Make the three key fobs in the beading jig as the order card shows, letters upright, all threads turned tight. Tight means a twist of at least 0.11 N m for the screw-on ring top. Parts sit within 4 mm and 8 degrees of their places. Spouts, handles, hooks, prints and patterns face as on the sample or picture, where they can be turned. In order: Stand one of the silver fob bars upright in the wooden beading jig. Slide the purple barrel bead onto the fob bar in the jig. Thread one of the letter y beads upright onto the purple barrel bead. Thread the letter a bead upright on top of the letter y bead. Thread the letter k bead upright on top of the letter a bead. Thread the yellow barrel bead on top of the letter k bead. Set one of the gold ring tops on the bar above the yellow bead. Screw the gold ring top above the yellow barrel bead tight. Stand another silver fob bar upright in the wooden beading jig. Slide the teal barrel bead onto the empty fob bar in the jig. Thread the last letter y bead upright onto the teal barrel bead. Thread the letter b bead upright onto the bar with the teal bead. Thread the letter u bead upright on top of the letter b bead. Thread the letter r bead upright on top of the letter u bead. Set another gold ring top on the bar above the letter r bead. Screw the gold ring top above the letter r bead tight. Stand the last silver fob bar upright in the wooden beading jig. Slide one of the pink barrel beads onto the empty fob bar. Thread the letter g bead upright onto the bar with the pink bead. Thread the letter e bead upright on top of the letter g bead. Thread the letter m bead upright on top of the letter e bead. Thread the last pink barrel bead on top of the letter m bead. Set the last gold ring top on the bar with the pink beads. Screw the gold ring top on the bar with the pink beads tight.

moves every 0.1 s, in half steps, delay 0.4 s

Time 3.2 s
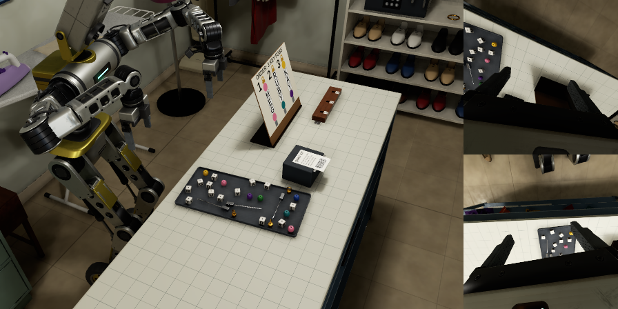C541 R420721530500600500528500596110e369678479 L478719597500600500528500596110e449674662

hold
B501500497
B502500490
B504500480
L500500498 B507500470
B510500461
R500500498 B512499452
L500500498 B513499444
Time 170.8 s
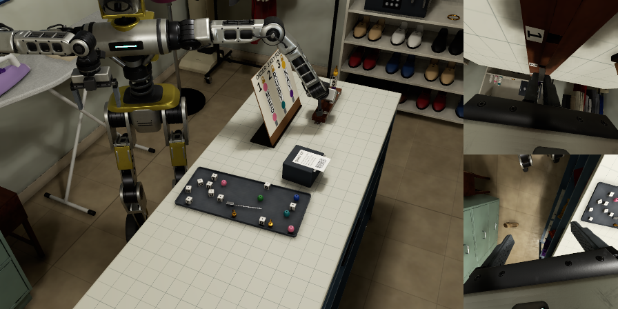C541 R388701545500600500600500506110e317648558 L595769655538561569412500548011e531678624

L500506500
L500508500
L500508500
L500508498
L500510498
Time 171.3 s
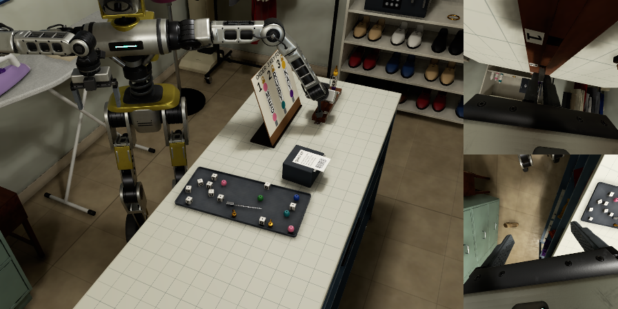C541 R388701545500600500600500506110e317648558 L595769655539560570412500548011e531679625

L498514498
L498512498
L498512498
hold
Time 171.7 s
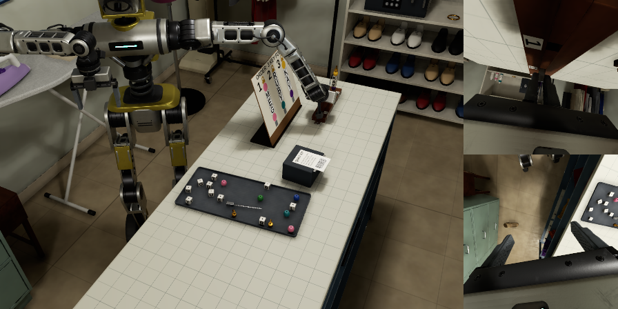C541 R388701545500600500600500506110e317648558 L595771655539559571412500548011e531681627

L500506498
hold
hold
L500504498498500502519
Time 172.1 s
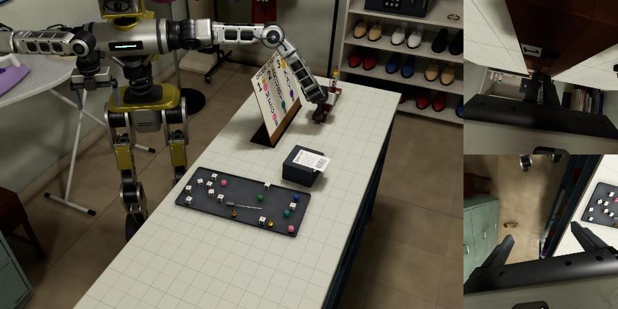C541 R388701545500600500600500506110e317648558 L595772655539559571412500548011e531683629

L499500496
L494488489500500500500
L486476475500500500500e503460462
L476460453493502503500e496432436
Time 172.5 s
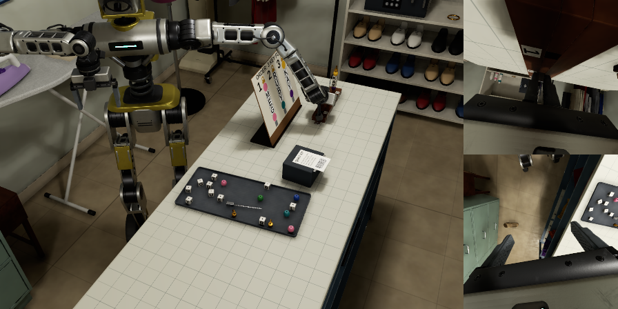C541 R388701545500600500600500506110e317648558 L595772655539559571412500548011e531684629

L470446433488504508500e487412426
L466438422482504511500
L463442418475506516500
L461446417472506517500
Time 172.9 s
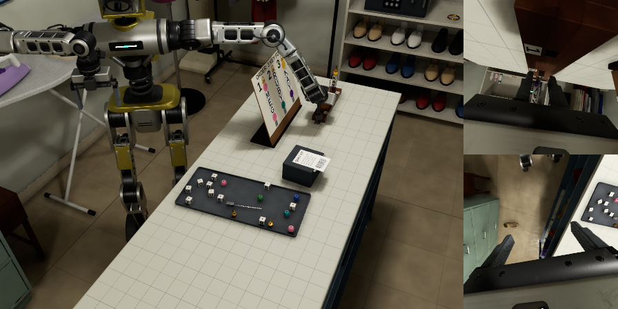C541 R388701545500600500600500506110e317648558 L593770652538559571412500548030e531680625

L460454419475506516500
L467468437481504513500
L477480459488502510500
L489492482
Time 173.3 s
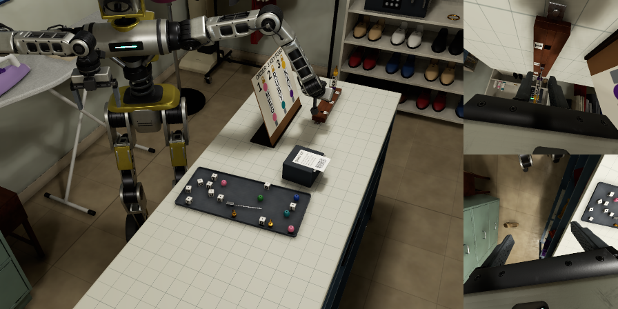C541 R388701545500600500600500506110e317648558 L586758636536571560414500551030e527660612

L497498493498500502500
hold
hold
hold
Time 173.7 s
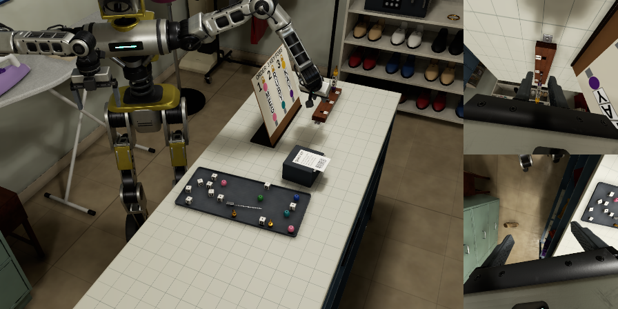C541 R388701545500600500600500506110e317648558 L579751623531582548416500554030e523648613

hold
hold
hold
hold
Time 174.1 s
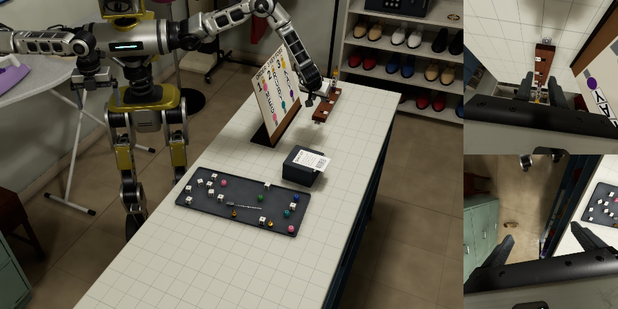C541 R388701545500600500600500506110e317648558 L579750622530583547416500554030e522647614

Le506504523
Le510508543
Le511512547
Le510514543
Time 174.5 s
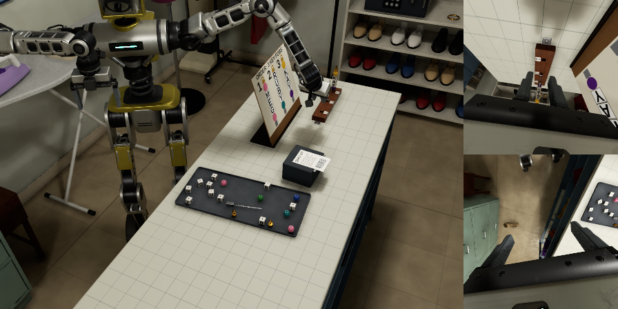C541 R388701545500600500600500506110e317648558 L579750622530583547416500554030e522647614

Le509514540
Le507516538
Le507520538
Le505520536
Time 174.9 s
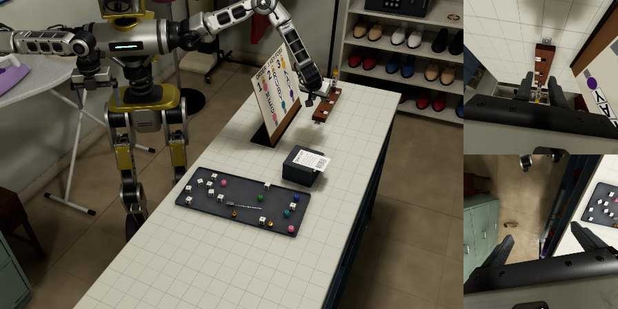C541 R388701545500600500600500506110e317648558 L579750622530583547416500554030e524649621

Le504518533
Le504520531
Le504522531
Le503522529
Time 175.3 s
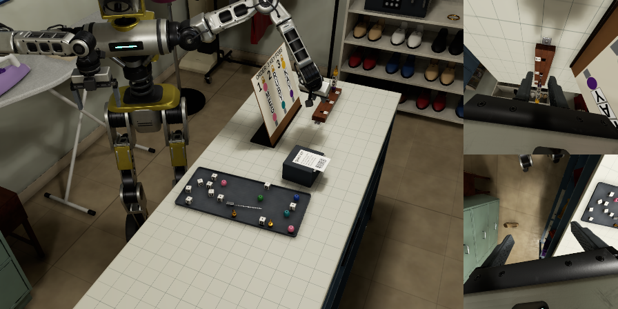C541 R388701545500600500600500506110e317648558 L579750622530583547416500554030e526652630

Le501522527
Le501522525
Le502522523
Le500520522
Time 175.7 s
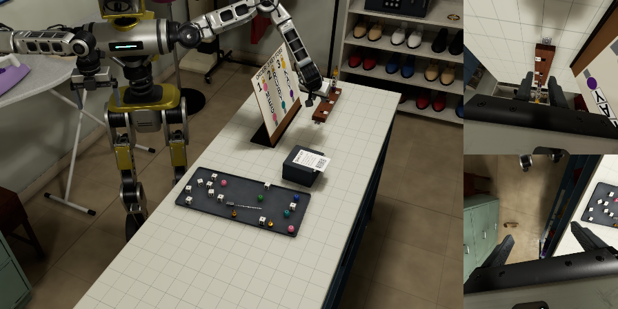C541 R388701545500600500600500506110e317648558 L579750622530583547416500554030e527657637

Le500524522
Le501524518
L500500500e501526516
Le498524520
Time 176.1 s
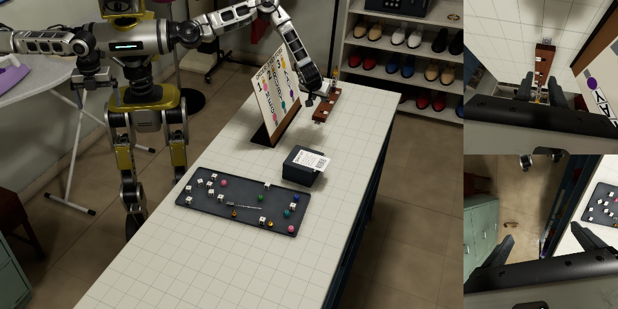C541 R388701545500600500600500506110e317648558 L579750622530583547416500554030e527662642

Le498528520
Le499528516
hold
hold
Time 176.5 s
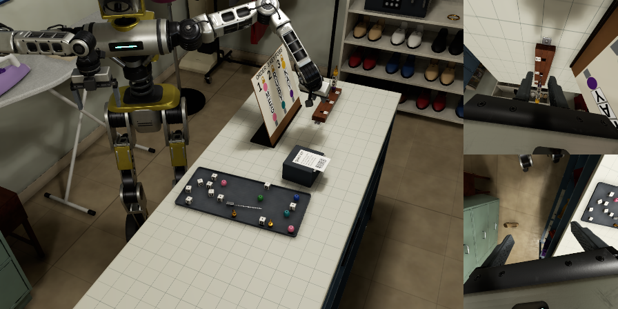C541 R388701545500600500600500506110e317648558 L579750622530583547416500554030e527667646

hold
hold
L497500483498496502500
L493502462493490505500
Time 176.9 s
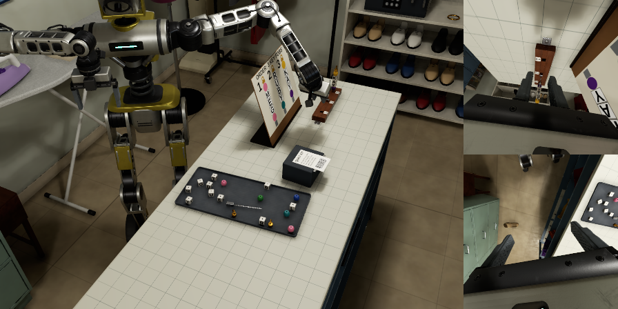C541 R388701545500600500600500506110e317648558 L579750622530583547416500554030e527672649

L489502431486482508500
L483502405482474509500
L480502392480470508500
L480500388480468508500
L481498386480468506500
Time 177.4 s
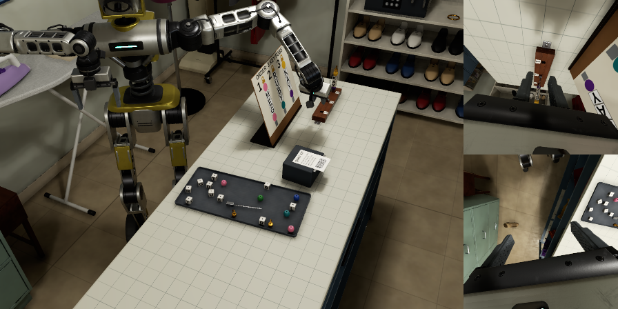C541 R388701545500600500600500506110e317648558 L578751618527584546414500551030e528673647

L479496384479470504500
L477496386479470504500
L479494386479468502500
L479496386480468500500e489510429
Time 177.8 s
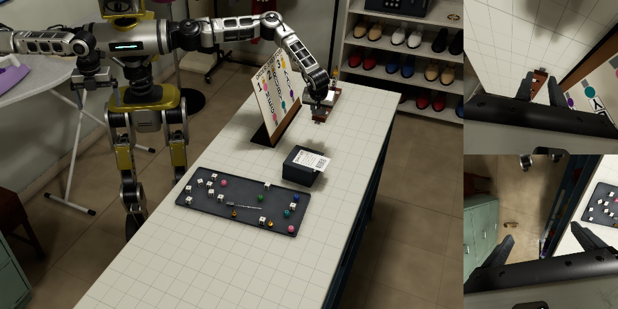C541 R388701545500600500600500506110e317648558 L574751596512592538405500532030e531678633

L478494388480468500500e486502426
L478492390480468498500e480504433
L477496394480468496500
L477498396480468496500
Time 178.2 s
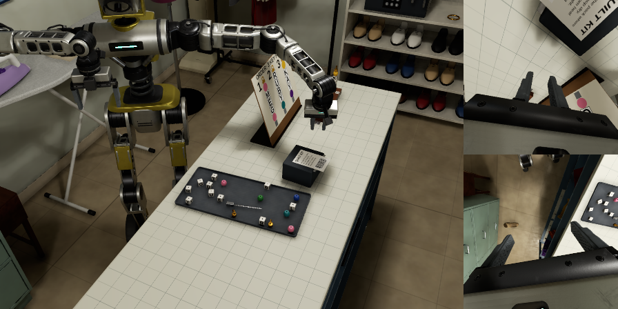C541 R388701545500600500600500506110e317648558 L570750571502597525400500508030e530684617

L477496398479468494500
L476498402479468492500
L477500408481466492500
L478502414481466492500
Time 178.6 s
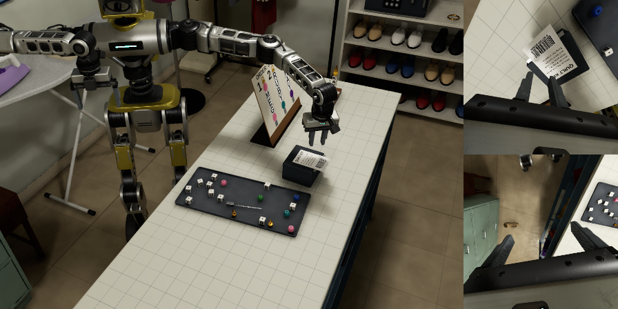C541 R388701545500600500600500506110e317648558 L565749547498599510401500484030e526685601

L477504418481468490497
L476508424482468488500
L473510430484468489500
L473514440484468487500
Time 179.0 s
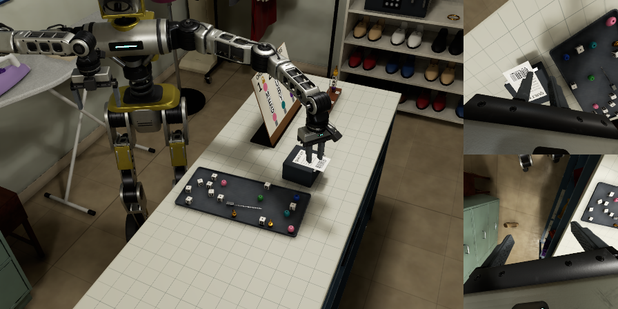C541 R388701545500600500600500506110e317648558 L560748526502600496409500460030e521686589

L474518446483468484500
L474522454483470484500
L473526460485470483500
L471530468485468481500
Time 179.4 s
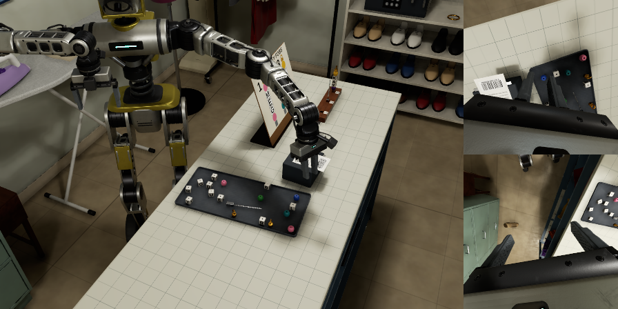C541 R388701545500600500600500506110e317648558 L554750509512598484421500438027e516688582

L470534474487468481500
L472538485487470481500
L473542491488470479500
L474546499490470478500
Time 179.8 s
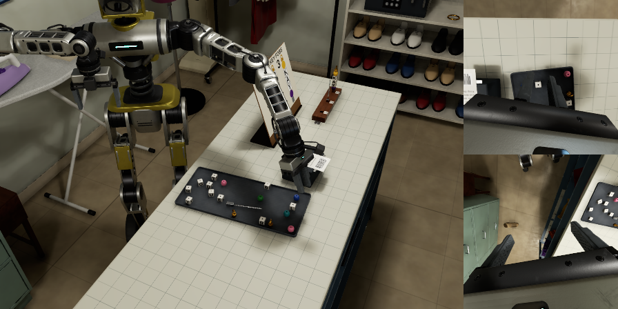C541 R388701545500600500600500506110e317648558 L549754499529593478437500422027e513690579

L475544503490472478500
L480534506493480482500
L487522506496488489500
L493512503497492495500
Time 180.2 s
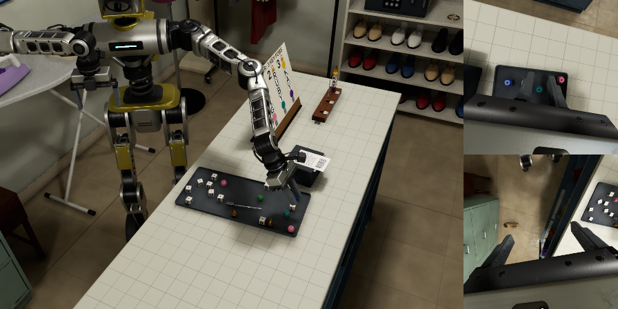C541 R388701545500600500600500506110e317648558 L542762495547585478457500410027e509694575

L498504502
L500500500500500500500
hold
L500502500
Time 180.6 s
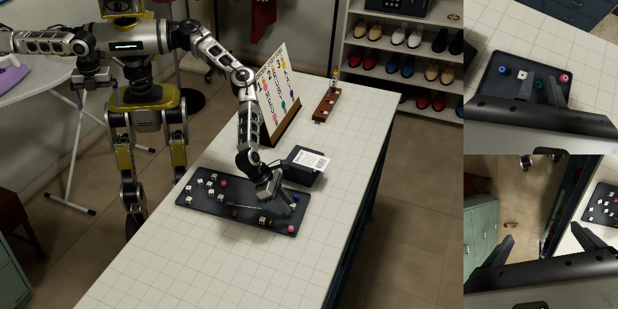C541 R388701545500600500600500506110e317648558 L538770495561577482471500404027e503699572

L500516502
L500530502
L500534502
L500530502
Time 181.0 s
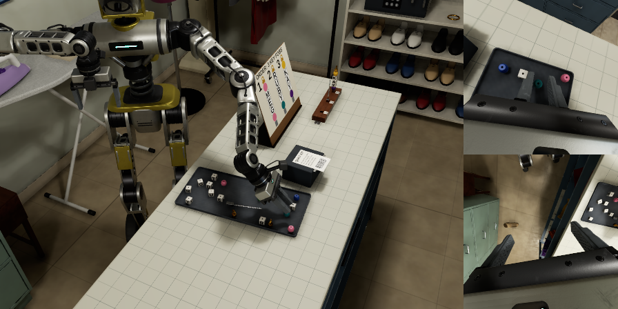C541 R388701545500600500600500506110e317648558 L538771496562577482472500404027e503699571

L500518500
L500508500
hold
hold
